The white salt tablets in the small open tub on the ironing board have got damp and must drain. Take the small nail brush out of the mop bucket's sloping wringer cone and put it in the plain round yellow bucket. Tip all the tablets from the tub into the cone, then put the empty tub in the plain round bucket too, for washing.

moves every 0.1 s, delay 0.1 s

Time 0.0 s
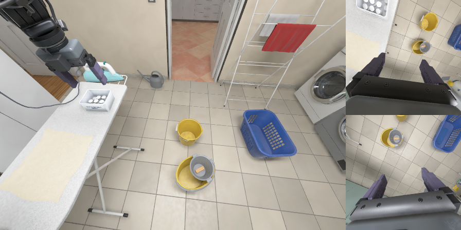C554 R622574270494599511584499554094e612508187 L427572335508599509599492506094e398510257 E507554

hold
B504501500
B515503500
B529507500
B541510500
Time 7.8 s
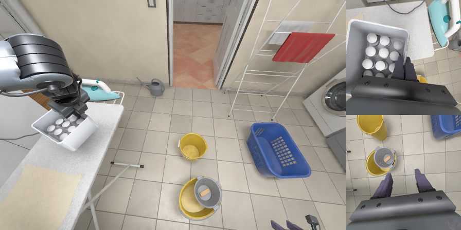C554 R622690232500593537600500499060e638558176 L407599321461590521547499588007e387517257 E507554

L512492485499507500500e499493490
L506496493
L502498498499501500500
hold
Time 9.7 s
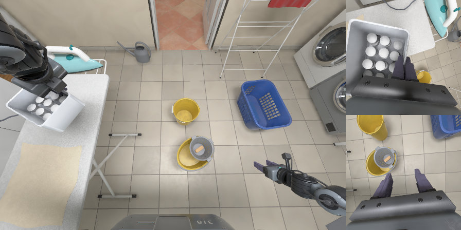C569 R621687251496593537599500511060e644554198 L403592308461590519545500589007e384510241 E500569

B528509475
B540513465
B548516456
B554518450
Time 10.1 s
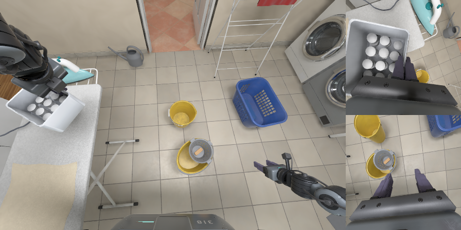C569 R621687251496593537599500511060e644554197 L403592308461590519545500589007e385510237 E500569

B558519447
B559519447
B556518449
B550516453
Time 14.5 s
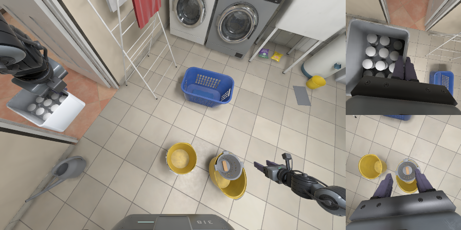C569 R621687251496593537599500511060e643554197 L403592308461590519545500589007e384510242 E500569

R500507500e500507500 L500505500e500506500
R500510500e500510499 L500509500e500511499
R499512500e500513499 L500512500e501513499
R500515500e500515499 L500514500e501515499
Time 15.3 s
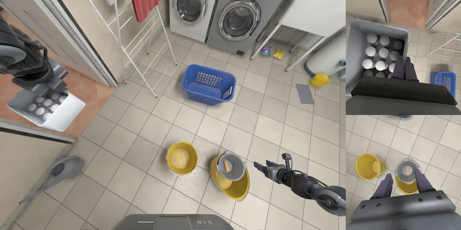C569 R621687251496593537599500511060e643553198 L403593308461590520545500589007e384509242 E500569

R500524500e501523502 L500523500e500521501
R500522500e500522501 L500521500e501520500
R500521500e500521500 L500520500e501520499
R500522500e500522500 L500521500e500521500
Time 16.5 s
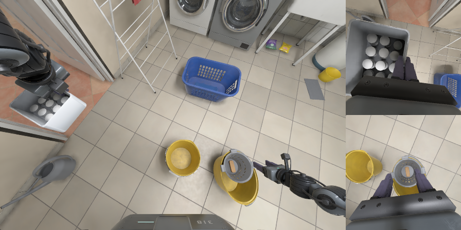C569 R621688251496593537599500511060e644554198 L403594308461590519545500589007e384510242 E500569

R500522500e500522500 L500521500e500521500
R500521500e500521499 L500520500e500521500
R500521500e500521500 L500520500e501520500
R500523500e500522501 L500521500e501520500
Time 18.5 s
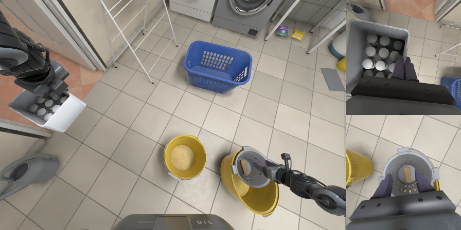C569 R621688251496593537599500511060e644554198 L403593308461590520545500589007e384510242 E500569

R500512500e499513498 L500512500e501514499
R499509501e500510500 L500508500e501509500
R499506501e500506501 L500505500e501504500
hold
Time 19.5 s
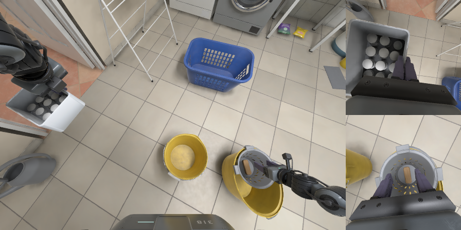C569 R621687251496593537599500511060e644555199 L403592308461590519545500589007e384510242 E500569

R505537500500501500500
R504544500501501500500
R502546500
R501547499
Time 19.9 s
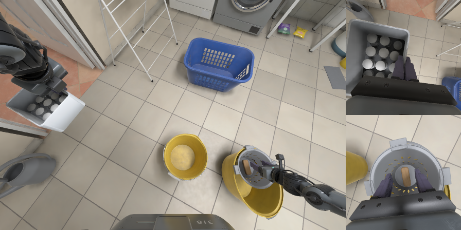C569 R623702251496593537599500510060e645566205 L403592308461590519545500589007e384510242 E500569

R500545500
R500543500
R500536501
R500528500500500500460
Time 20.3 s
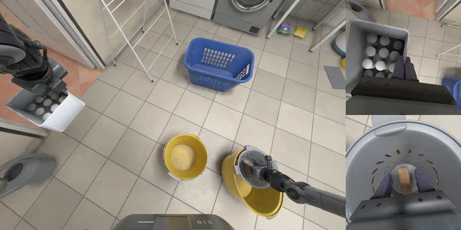C569 R623722251496593538599500510060e643584213 L403592308461590519545500589007e384510242 E500569

R500521500500500500460
R500517500500500500460
R500509501500500500460
R500502500500500499460
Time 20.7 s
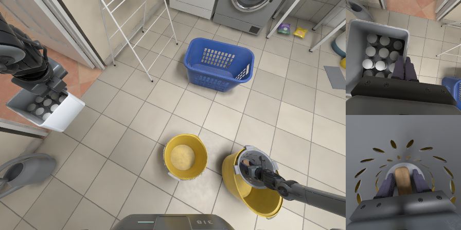C569 R623732251496593538599501511043e640594216 L403592308461590519545500589007e384510242 E500569

R500502500499500499490
R499502501500500500490
R499502501500500500490
hold
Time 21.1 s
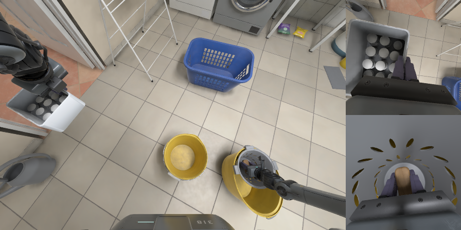C569 R623732251496593538599500510035e640594216 L403592308461590519545500589007e384511242 E500569

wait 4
R499490500
R499476500
R500462501
R501453501
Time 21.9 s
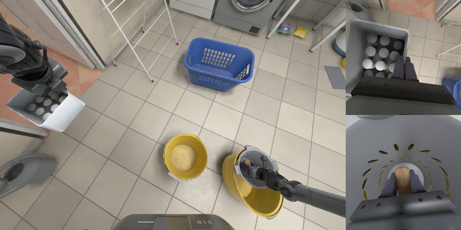C569 R623725251496593537599500510035e642589214 L403592308461590519545500589007e384510242 E500569

R501449500
R500449501500500501500
R497449503
R492452506e498462476
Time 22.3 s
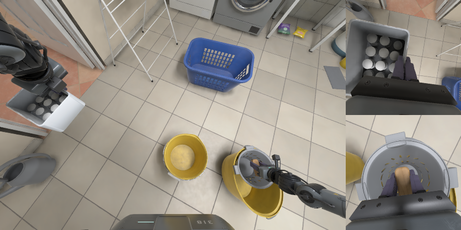C569 R623700251496593537599500510035e645565204 L403592308461590519545500589007e384510242 E500569

R482462515e497478484
R471473524500499500500
R463486529499498500500
R460495533
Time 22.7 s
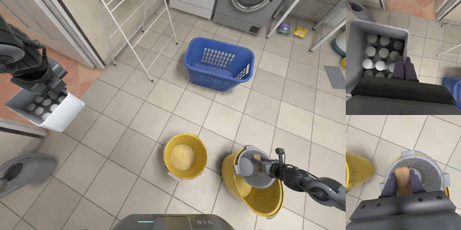C569 R614687258496593537599500511035e644558200 L403592308461590519545500589007e384510242 E500569

R458499534500498501500
R458500532
R457500528500498500500
R455499525
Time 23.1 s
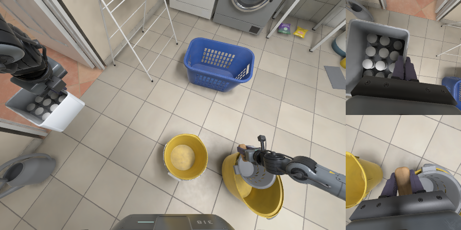C569 R595687272494593537599501514035e645569209 L403592308461590519545500589007e384510242 E500569

R452499521500498500500
R450499516e489531536
R449499510500498500500
R448499505
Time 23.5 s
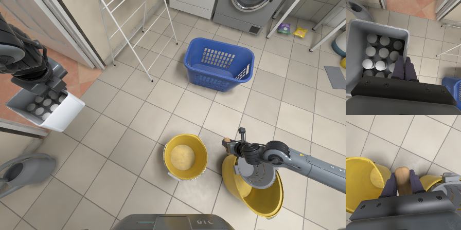C569 R574686281494593537599500517035e642584223 L403592308461590519545500589007e384511242 E500569

R448500498500499500500
R448499494500498500500
R449500491
R449500490499499500500
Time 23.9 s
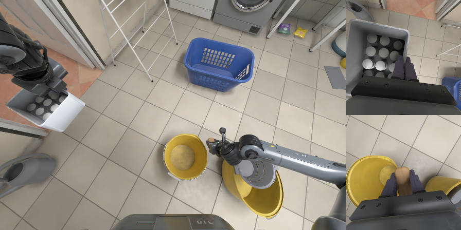C569 R549686279492593537598500520035e629602242 L403592308461590519545500589007e384510242 E500569

R449499489499499500500
R449499490500498500500e446529542
R452500490e441515548
R458500491e440503549
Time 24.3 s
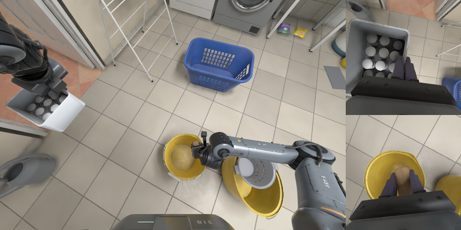C569 R529686274491593536598501522035e613613255 L403592308461590519545500589007e384510242 E500569

R470500494e452495538
R482500496499499499500e468490526
R493500497e485492514
R499500499500500500500e496497504
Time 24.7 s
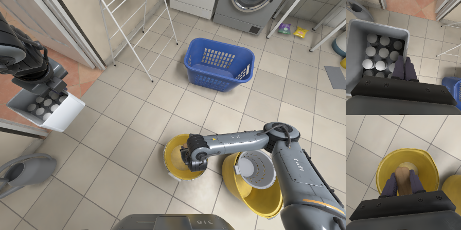C569 R517686272491593536597500523035e592612272 L403592308461590519545500589007e385511242 E500569

hold
hold
R500513500e504500498
R500527499e510502494
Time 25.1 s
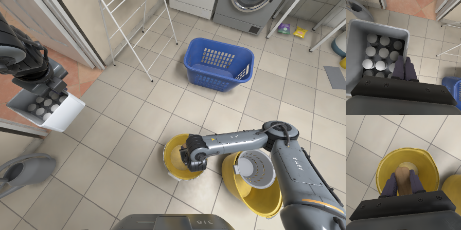C569 R517687272491593536597500523035e591611273 L403592308461590519545500589007e384511242 E500569

R500539498e513505490
R501548498e509503493
R501553499e499501500
R500554500e488502505
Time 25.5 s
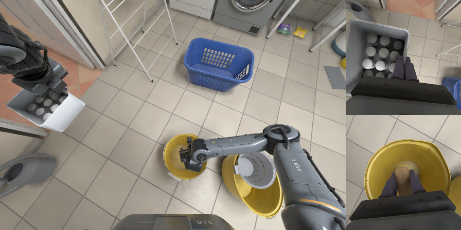C569 R517706271492593536597499522035e594613270 L403592308461590519545500589007e384510242 E500569

R499553502e480506505
R499553502
R499554500e479521492
R500554499e485529481
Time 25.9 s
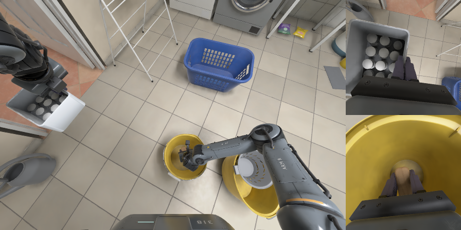C569 R517729272492593536597500523035e586616271 L403592308461590519545500589007e384511242 E500569

R500554498e487532475
R500553499e483531474
R499549500e481529473
R498543500e481526473
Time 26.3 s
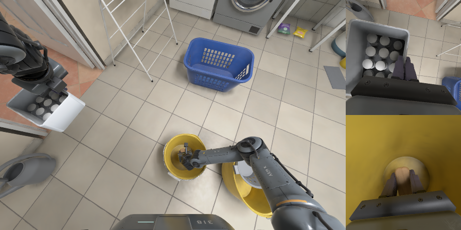C569 R517753271492593536597500523035e578630262 L403592308461590519545500589007e384511242 E500569

R499534499
R500525499
R501519500
R501516500
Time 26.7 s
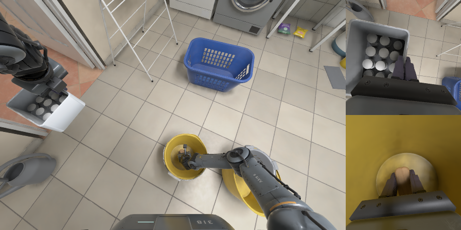C569 R517768271491593536597500523035e569640251 L403592308461590519545500589007e384511242 E500569

R500509501
hold
hold
hold
R499500501501500500525
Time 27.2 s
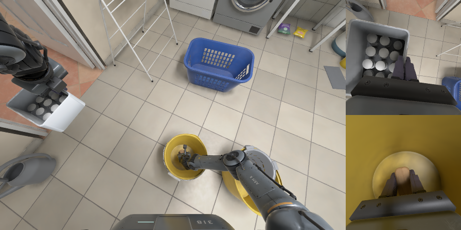C569 R517771271491593536597500523035e567641250 L403592308461590519545500589007e384511242 E500569

R500498501 L501500500
R500487500 L507508500499497500500
R500474501 L515518500499494500500
R502460502 L523528501500491501500e526494524
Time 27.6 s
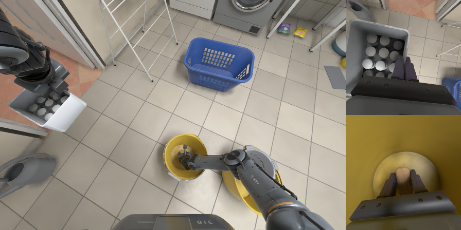C569 R517768271491593537597500523048e569640251 L404594308461590518543500590007e385511244 E500569

R502451502 L528535501500488501500e534495530
R502447501 L530538500499487500500e532505535
R500446500 L530539499499488500500e529514537
R499446500 L529539499499488501500e530517537
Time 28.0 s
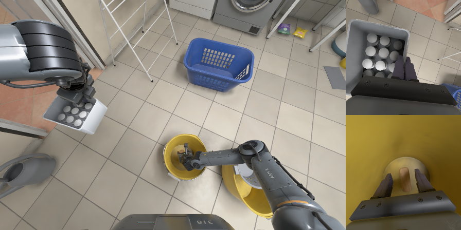C569 R518745271491592537597500523060e586628261 L417611308458590511525500597007e400513261 E500569

R499446500 L529539499499487501500e531520535
R500446500 L530539500499487500500e530524533
R500446500 L531540500499487500500e529526530
R500446500 L530540499500487500500e530528527
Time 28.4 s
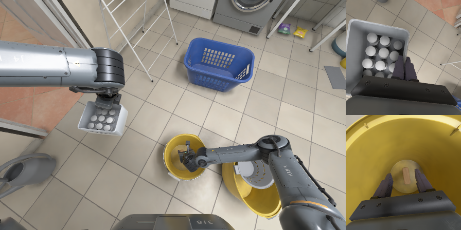C569 R517724271491592537597500523060e595622262 L428627308456590503508501600007e411520272 E500569

R501447501 L529539499500487500500e529530524
R506451505499501500500e511509480 L528537499499488500500e527531521
R512455511500503500500e503508488 L528536499499489500500e527532519
R523462520501505499500e505494502 L529536500499488500500e527533516
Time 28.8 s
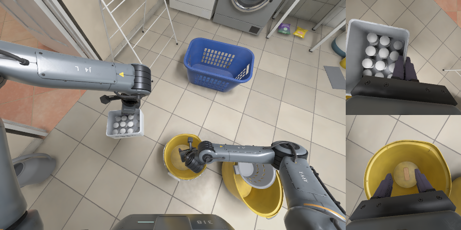C569 R518700272491593537597501523060e603622256 L441645308456590494488501599007e424534284 E500569

R532469528501507499500e514478510 L530538501499488500500e528535513
R539476533500508499500e523467511 L531539501500488500500e528537510
R543481533500508499500e529468502 L532539500500487500500e528538507
R543483531501509500500e530472492 L530537499499488500500e527536504
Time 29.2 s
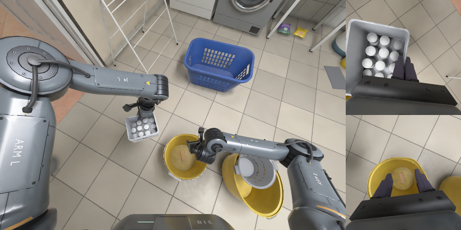C569 R531686283494592539599500514060e610614258 L454662308458590486469500595007e437550290 E500569

R542483529501509500500 L526534498499489500500e524533503
R543482528501508500500 L519525499499492500500e519525501
R544482527501509500500 L512516501500495500500e512516500
R546482525501509500500e524475480 L506507501e504508500
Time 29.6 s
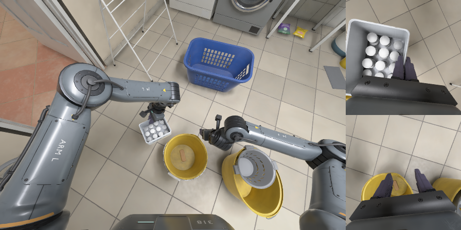C569 R550677296499592540600500501060e622601254 L466676308461590479454501589007e448565291 E500569

R547481523501509500500 L501501500499499499500e501500500
R546483520501508500500 Le500497501
R542485517501508500500
R532487512501506500500 L500498500
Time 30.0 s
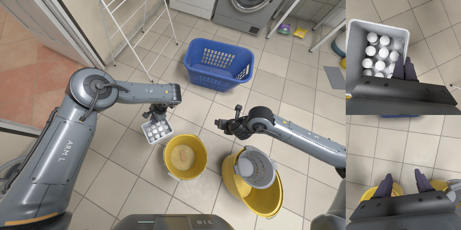C569 R570670306505591541599500487060e632592245 L467679308462590478452501587007e449567291 E500569

R521491509501504499500
R510496505
R503499502500501500500
R500500500 L500499500
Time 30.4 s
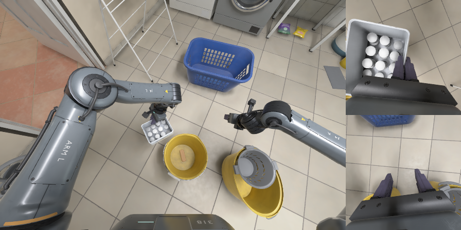C569 R581666310508591542598500481060e635587241 L467679308462590478452501588007e449567291 E500569

hold
hold
hold
B499498498
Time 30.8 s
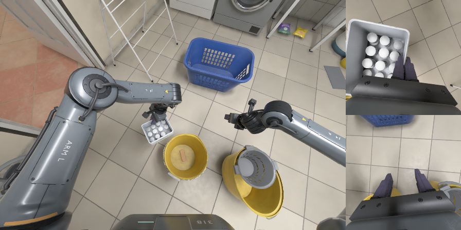C569 R581666310508591542598500480060e635587241 L467679308462590478452501588007e449567291 E500569

B498491488
B495479474
B492468459
B489459446
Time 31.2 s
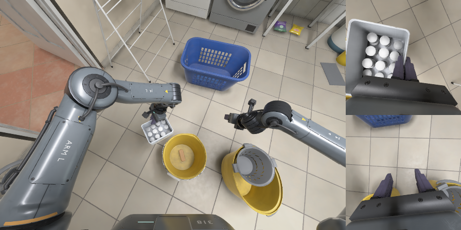C569 R580666310508591542598501480060e637587241 L466678308462590478452500588007e451567290 E500569

B486452437
B485448432
B485447431
B486449434
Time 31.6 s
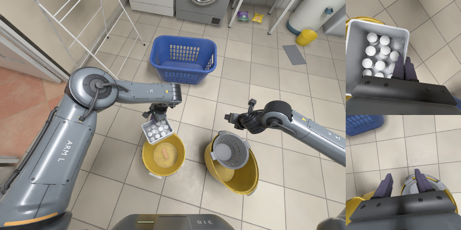C569 R581665311508591542598500480060e635587240 L468679308462590478452501588007e449567290 E500569

B487454440
B489462449
B492472462
B495483476
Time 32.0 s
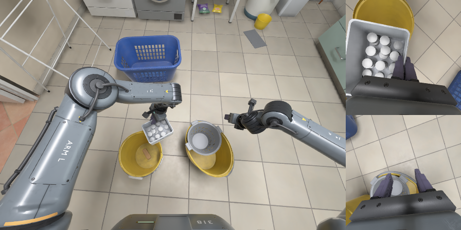C569 R582665310508591542598500480060e634587241 L468679308462590478452501588007e448567291 E500569

B499493490
B502493490
B504484478
B506471462
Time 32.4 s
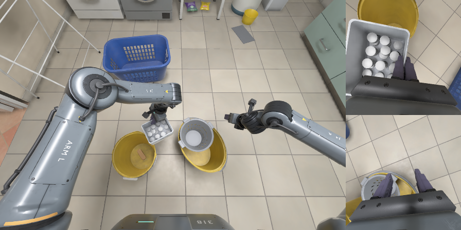C569 R580666310508591542598501480060e636587241 L467679308462590478452501588007e450567291 E500569

B508460449
B508451439
B509447433
B509446430
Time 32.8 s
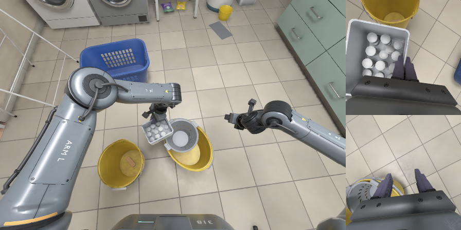C569 R581666310508591542598500480060e635587241 L468679308462590478452501588007e449567290 E500569

B509448432
B508452437
B507459446
B506467457
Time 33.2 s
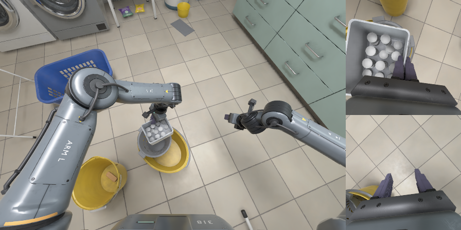C569 R581666310508591542598500480060e635587241 L468679308462590478452501588007e449567290 E500569

B504478471
B502490486
hold
hold
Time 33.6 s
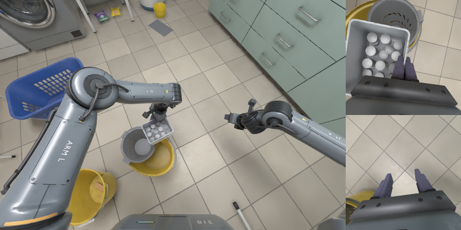C569 R582665310508591542598500481060e634587241 L468679308462590478452501588007e448567291 E500569

hold
hold
hold
hold
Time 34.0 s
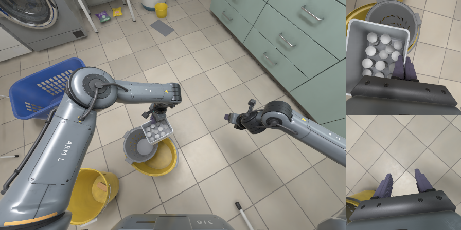C569 R581666310508591542598500480060e636587241 L467679308462590478452501588007e449567291 E500569

hold
hold
hold
L499500499501500496500
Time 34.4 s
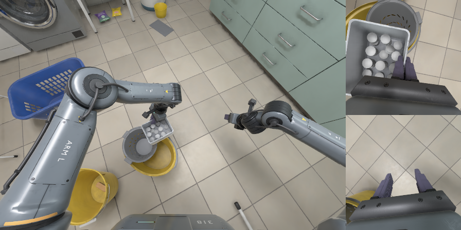C569 R581666310508591542598500480060e636587241 L467679308462590478452501588007e449567291 E500569

L497501498504500492500
L492501497506500488500e452493502
L491502496507500485500e442498499
L491502496508500484500e440499495
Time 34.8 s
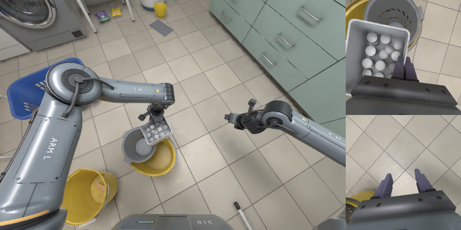C569 R581665310508591542598500480060e635587241 L465679307475596486452500588007e430564291 E500569

L493501495508500484500e443498491
L495501495508500483500e440506486
Re500500500 L496500496508500483500e441511481
L494500497508500484500
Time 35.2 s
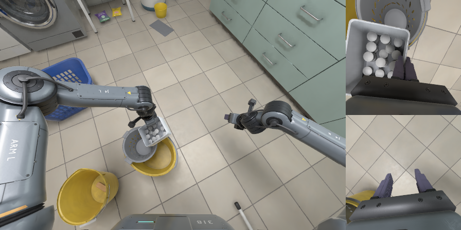C569 R581666310508591542598500480060e635588241 L463681305496600498452500588007e411566287 E500569

L494499497508500484500e447513473
L495498498508500483500e448516468
L495500497508500483500e455517466
L497500497508500483500e459514465
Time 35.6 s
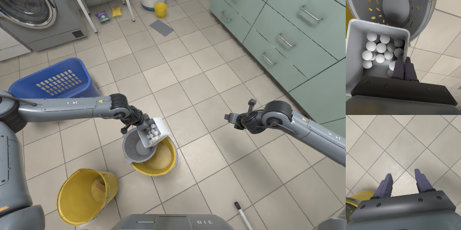C569 R581666310508591542598500480060e636587241 L460681304520597511452500587007e388571276 E500569

L497499498508500483500
L497499498508500483500
L497499498508500484500
L497500498508501485500
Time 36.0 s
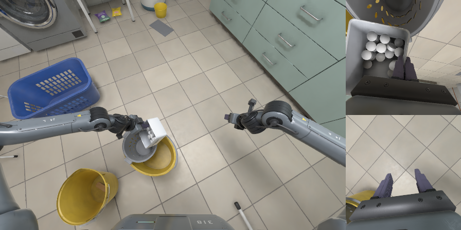C569 R581666310508591542598500480060e635587241 L459681303544587524451500587007e372577261 E500569

L497501498507501485500
L497501498507500485500e487515474
L496502497507500486500
L495503497507500487500
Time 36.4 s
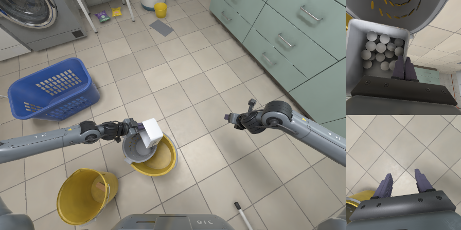C569 R581666310508591542598500480060e635587241 L458681302561572534451500587007e365583248 E500569

L495502497507500487500
L494501497507500487500
L494500497506500486500
L493499496506500486500
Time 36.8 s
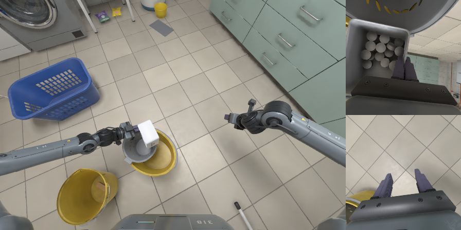C569 R581666310508591542598500480060e635587241 L455682301573554541451500587007e363588242 E500569

L492498496507500487500
L491498495507500487500
L491498495507500487500
L491495495507500487500
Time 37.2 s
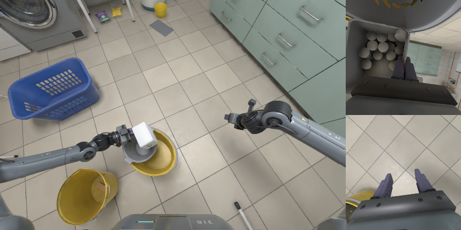C569 R581666310508591542598500480060e635587241 L451682299583532546452500588007e363596238 E500569

L491492495507500486500
L491488495507500486500
L491485495507500487500
L491482495507499487500
